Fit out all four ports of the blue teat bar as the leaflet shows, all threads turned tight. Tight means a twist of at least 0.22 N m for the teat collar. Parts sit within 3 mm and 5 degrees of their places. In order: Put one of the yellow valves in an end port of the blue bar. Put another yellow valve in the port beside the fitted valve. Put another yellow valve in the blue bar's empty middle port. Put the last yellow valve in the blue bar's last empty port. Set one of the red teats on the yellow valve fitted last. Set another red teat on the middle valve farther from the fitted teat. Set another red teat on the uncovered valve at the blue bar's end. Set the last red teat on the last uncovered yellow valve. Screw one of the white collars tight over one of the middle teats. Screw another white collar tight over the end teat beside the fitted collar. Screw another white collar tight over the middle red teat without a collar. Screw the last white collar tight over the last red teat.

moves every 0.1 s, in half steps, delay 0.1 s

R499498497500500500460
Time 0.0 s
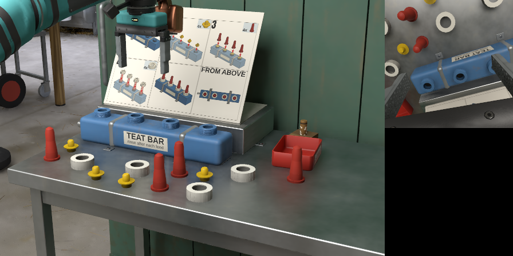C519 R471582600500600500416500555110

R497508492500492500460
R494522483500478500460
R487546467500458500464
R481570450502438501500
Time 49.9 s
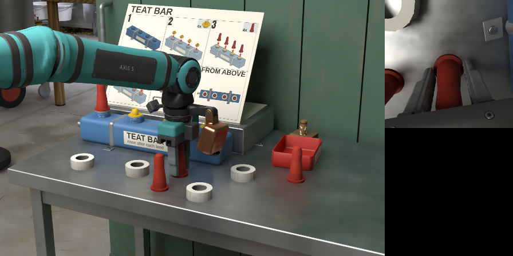C519 R491641589500600500550500587038

hold
hold
R498498499500500500497
R498498499500500500496
hold
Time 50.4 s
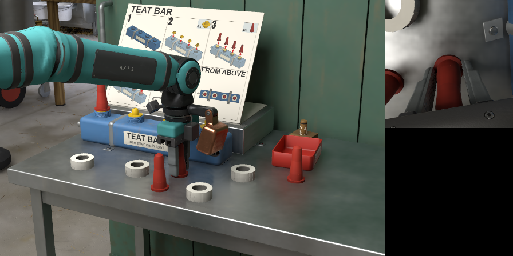C519 R491641590500600500550500587034

R499498497500500500497
hold
R499498497500500500497
hold
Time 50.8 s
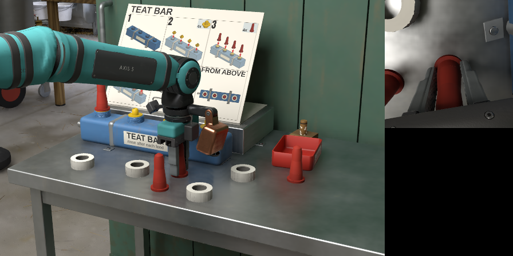C519 R491641589500600500550500587030

hold
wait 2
R500478500
R499456502
R497426512
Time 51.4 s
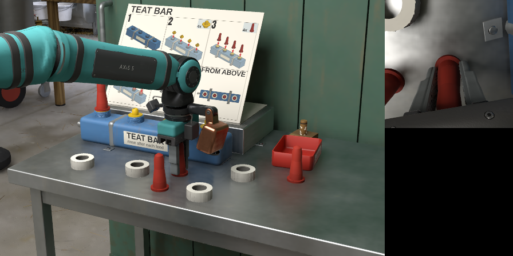C519 R491639590500600500550500587029

R494406526
R490398552
R485402576
R481416598
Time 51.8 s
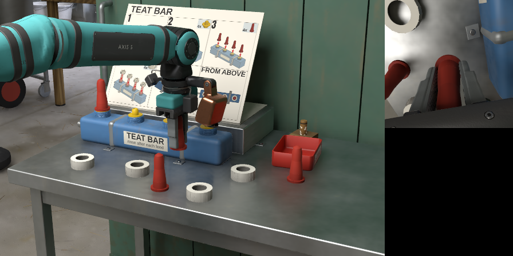C519 R490623595500600500550500587028

R479430608
R479446612
R480458610
R483476590
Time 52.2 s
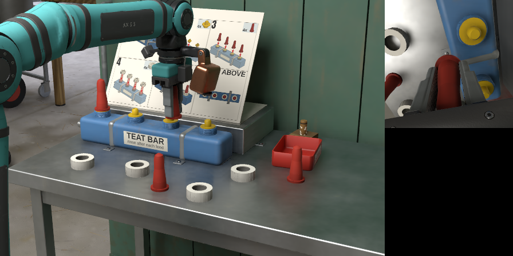C519 R487611614500600500550500587028

R488494564
R491502533
hold
hold
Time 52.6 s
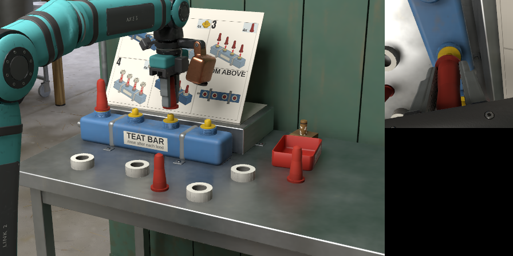C519 R485610626500600500550500587028

hold
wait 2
R499506497
R498516499
R498522499
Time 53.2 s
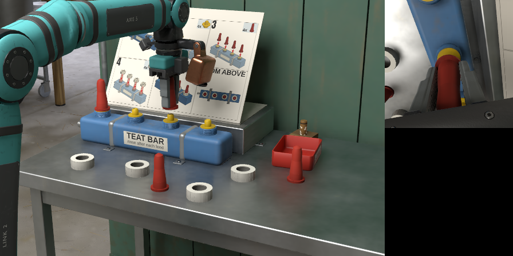C519 R485611626500600500550500587028

R498522499
R499518497
R501514498
R501512498
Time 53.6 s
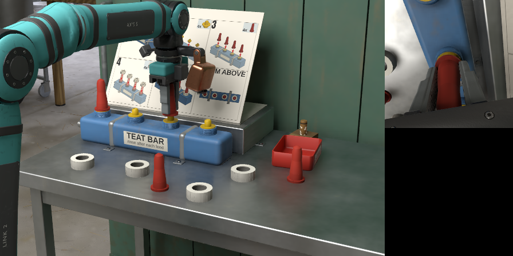C519 R485615626500600500550500587028

R499512497
R499512497
R499510497
R498508499
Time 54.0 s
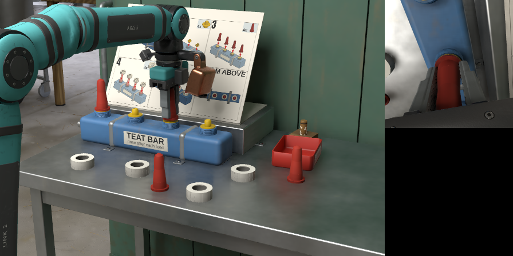C519 R485618626500600500550500587029

hold
R498502499500500500496
R501500498500500500509
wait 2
R499500497500502500509
R499500497500502500509
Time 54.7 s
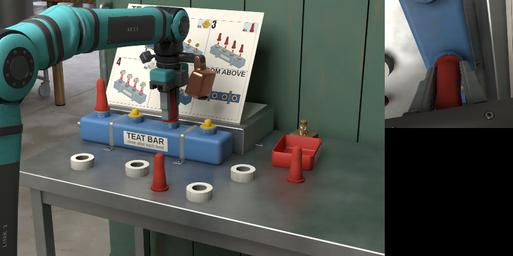C519 R485619626500600500550500587030

R499500497500500500509
hold
R499500497500500500509
hold
R499500497500500500510
R500500500500500500508
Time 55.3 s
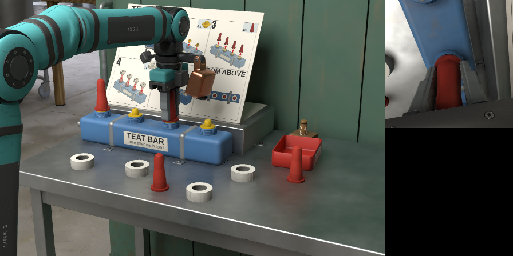C519 R485619626500600500550500586030

hold
hold
R499496497
hold
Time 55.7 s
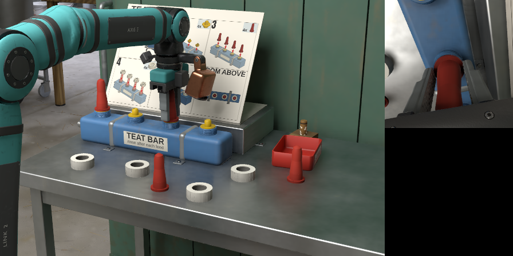C519 R485619626500600500550500586038

hold
hold
R499480497
R501458498500498500500
R504428495
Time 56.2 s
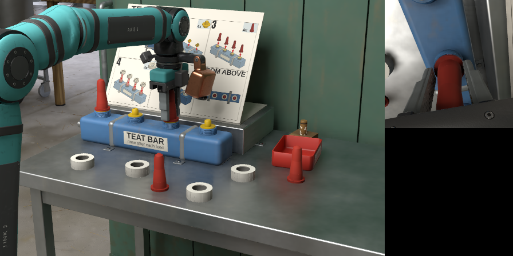C519 R485618626500600500550500586038

R516414487500496500500
R547432467
R581464448500496500500
R606494434
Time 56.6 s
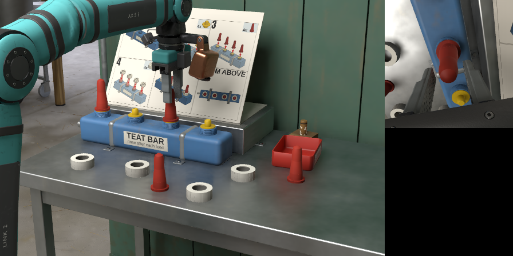C519 R488606624500600500549500587038

R612508428500496500500
R613512427
R611514428499496497500
R612514428499496497500
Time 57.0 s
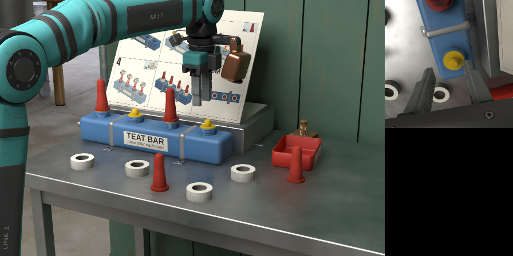C519 R507606612499600500547500588038

R612514430
R612516430500496500500
R610516430
R611516428501496498500
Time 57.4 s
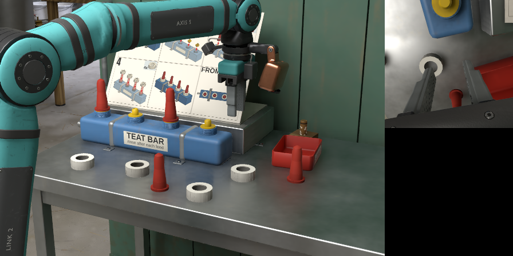C519 R527609600499600500545500589038

R610516430499496497500
R605520432
R596524437
R576526450499498497500
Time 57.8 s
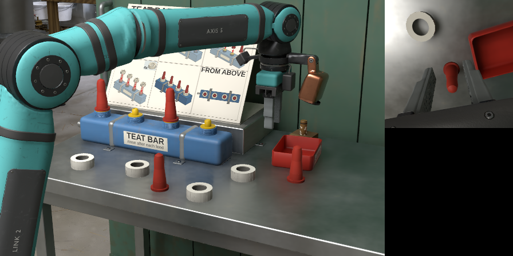C519 R547612587499600500543500590038

R550524466
R524516484
R507508492500498500500
hold
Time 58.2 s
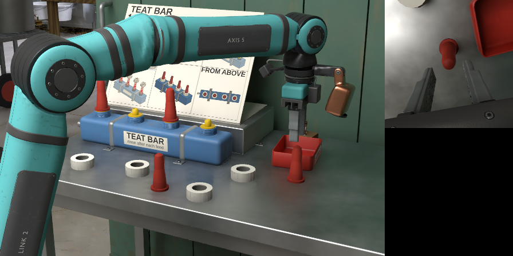C519 R558617580500600500542500591038

R498498499500500500500
hold
hold
R496522500
R495548502
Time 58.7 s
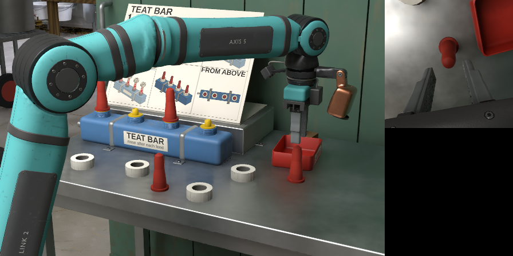C519 R558618580500600500542500591038

R495574502
R497582501
R498578499
R498570499
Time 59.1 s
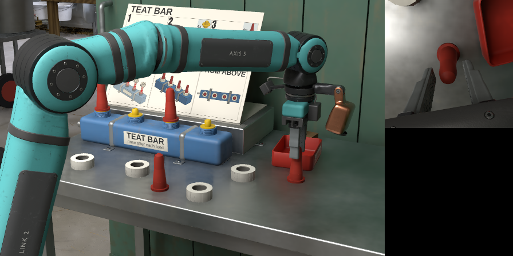C519 R558629580500600500542500591038

R496550499
R496532499
R498516499
hold
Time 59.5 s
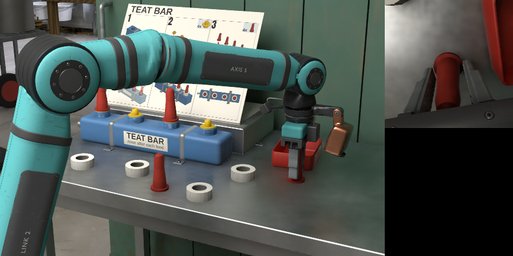C519 R558639580500600500542500591038

hold
hold
hold
R496498500500500500497
R496498500500500500496
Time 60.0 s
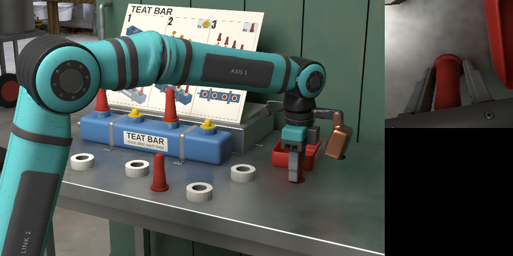C519 R558641580500600500542500591038

hold
R498496499500500500497
hold
R498496499500500500497
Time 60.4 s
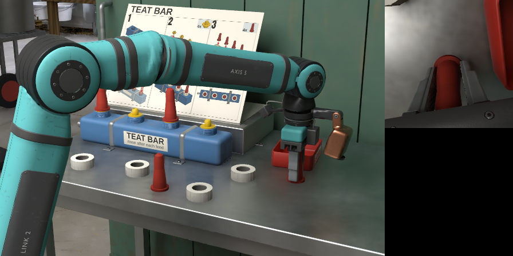C519 R558641580500600500542500591031

hold
R498498499
hold
hold
R498480499
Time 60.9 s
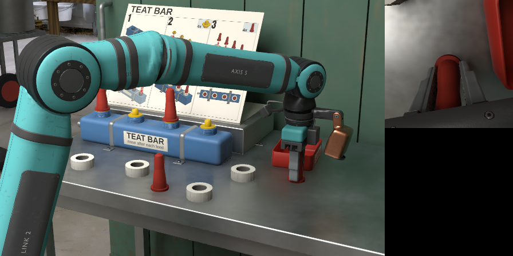C519 R558641580500600500542500591029

R496458500
R484428507
R469408518
R448404533
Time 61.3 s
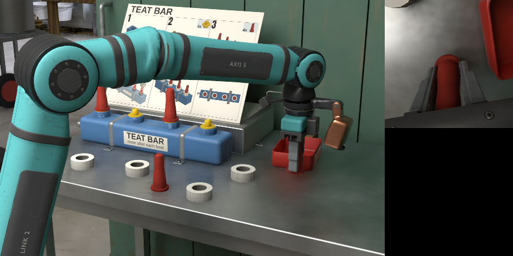C519 R557633581500600500542500591029

R430412545
R413430556
R403442560
R397454564
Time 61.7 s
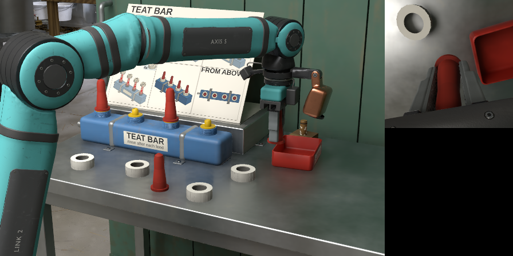C519 R545619589500600500542500591029

R395462568
R394466567
R394468567
R396472566
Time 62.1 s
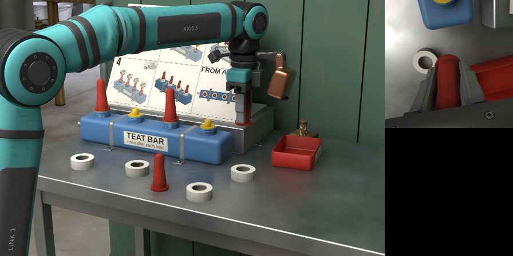C519 R527612601500600500542500591029

R404478563
R422490549
R444502534
R469504518
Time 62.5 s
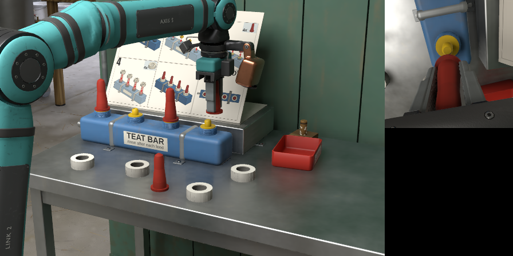C519 R511609612500600500542500591029

R486502507
hold
hold
R499508497
R499518497
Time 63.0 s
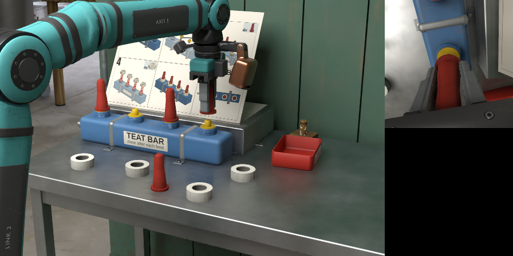C519 R508610614500600500542500591029

R499524497
R498522499
R498516499
R498512499
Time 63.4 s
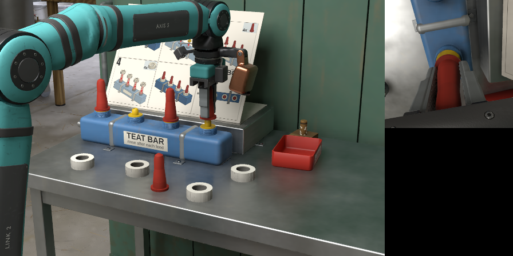C519 R508614613500600500542500591029

R499512497
R499512497
R499514497
R498512499
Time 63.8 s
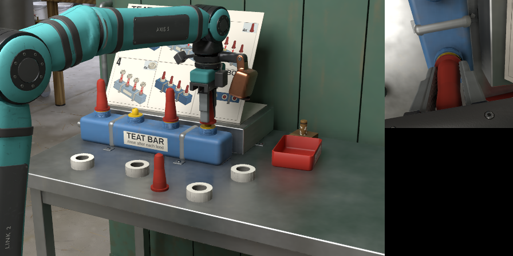C519 R508617613500600500542500591029

R498508499
R498504499
hold
hold
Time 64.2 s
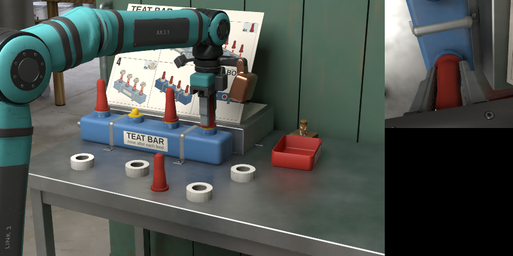C519 R508619613500600500542500591029

R498498499500500500509
hold
hold
hold
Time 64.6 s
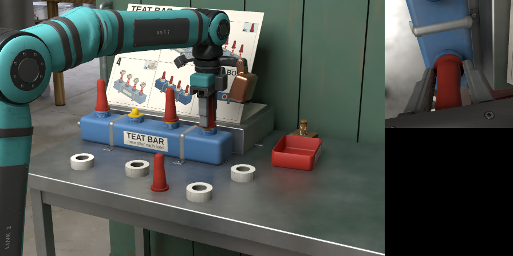C519 R508619614500600500542500591038

R499498497
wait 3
R498474499
R498448499
R498410499
R496388494
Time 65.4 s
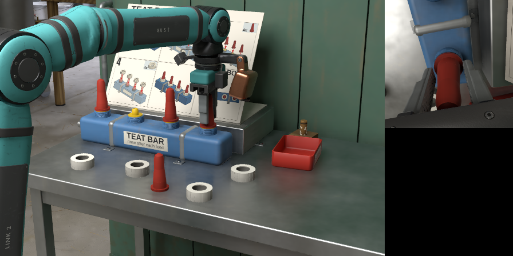C519 R508615613500600500542500591038

R487380480
R471392458
R455434430
R440482407
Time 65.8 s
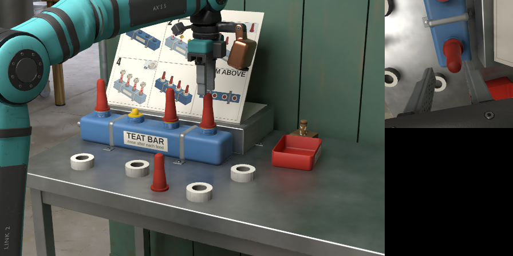C519 R507596611500600500542500591038

R434528396
R434550396
R436562401
R437566404
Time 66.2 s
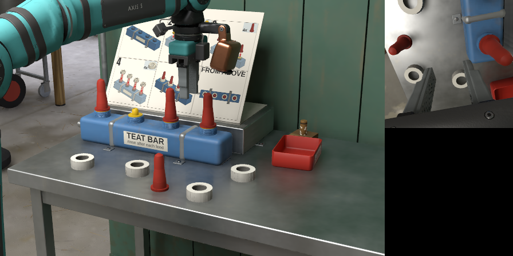C519 R496597594500600500542500591038

R437568404
R440570407
R452564425
R467554448
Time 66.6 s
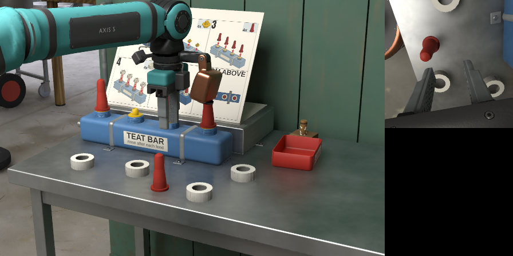C519 R485610577500600500542500591038

R483532472
R492514488
hold
hold
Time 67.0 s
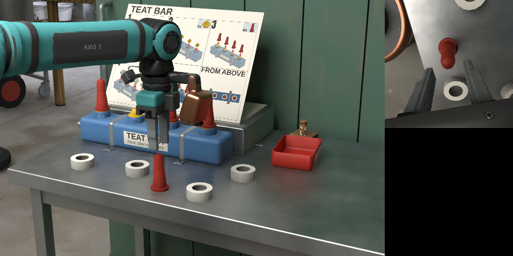C519 R481617570500600500542500591038

hold
R499522497
R499548497
R499574497
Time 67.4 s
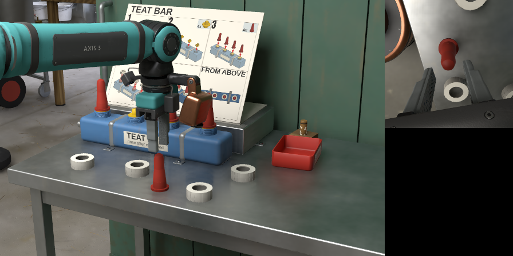C519 R481619570500600500542500591038

R498584499
R498582499
R498572499
R499550497
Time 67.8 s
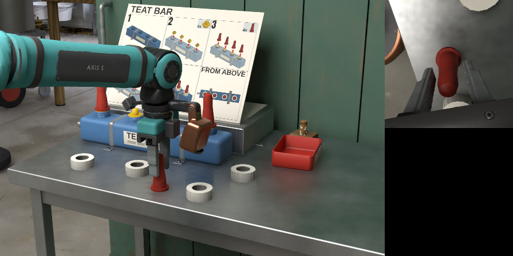C519 R481634571499600500542500591038

R499532497
R499516497
R498508499
hold
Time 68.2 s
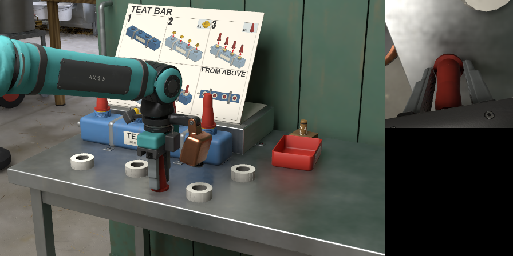C519 R481640570500600500542500591038

hold
hold
R498498499501500498497
R498498499501500498496
hold
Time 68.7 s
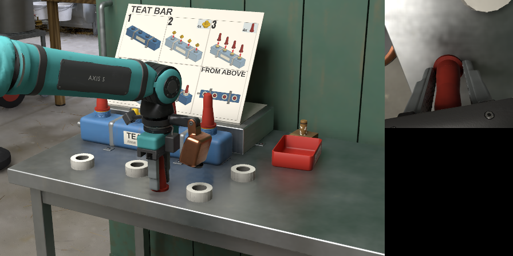C519 R480641570500600500542500591034

R499498497500500500497
hold
R499498497500500500497
hold
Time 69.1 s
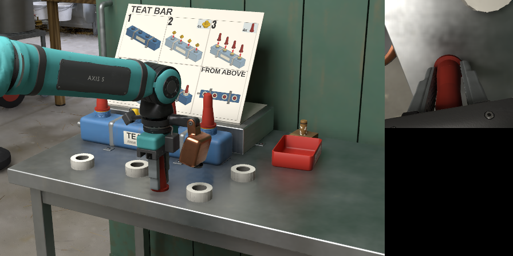C519 R480641570500600500542500591030

hold
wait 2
R500474500
R498448506
R493416523500506500500
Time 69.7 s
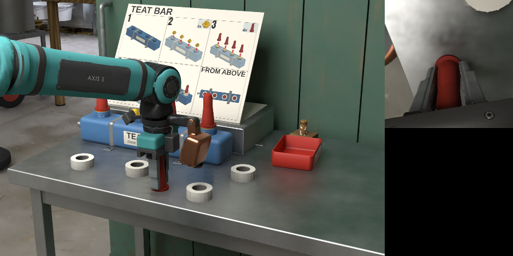C519 R480640570500600500542500591029

R484402545500514500500
R476404577500526500500
R469420600500534500500
R467440616499538502500
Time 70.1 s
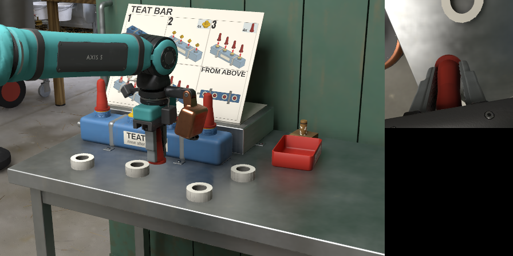C519 R478624577501600500548500588029

R466454624501540503500
R463464625502540501500
R462468627502540501500
R461470626502540501500
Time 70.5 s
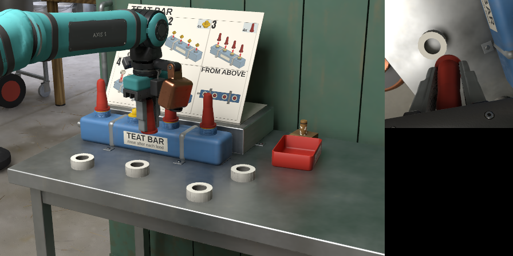C519 R473615599500600500568500573029

R462472629502540501500
R462474629502540501500
R463480625500538500500
R469492604499532502500
